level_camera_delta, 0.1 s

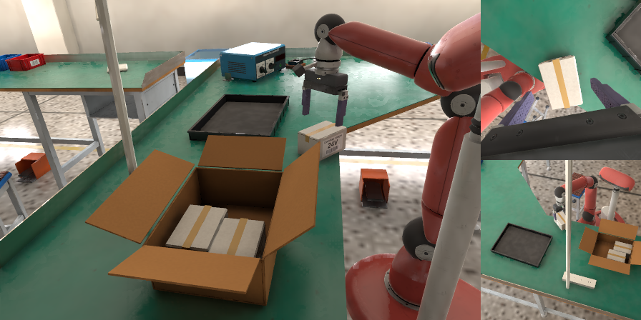R 200 363 902, -6 100 -4, -59 0 80, 110. Camera 475, -3 47 88, 100 7 0

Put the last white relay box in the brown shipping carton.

R499511499
